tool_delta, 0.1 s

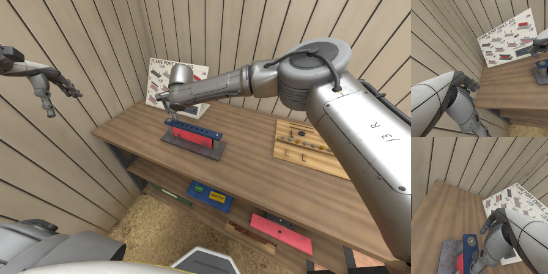R -162 381 537, -4 100 0, -57 -2 82, 26, tips 15 21 122, 17 80 124, 7 47 80, -11 43 71. L -456 232 400, 0 100 0, 12 0 -99, 104, tips 9 10 133, 25 -112 135, 6 -113 135, -11 -113 131. Base. Camera 515, 0 70 72, 100 0 0

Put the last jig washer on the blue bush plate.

R470465493500500499501t500500500i499500500m500500500r500500500 L501500500500500500500 B500500500
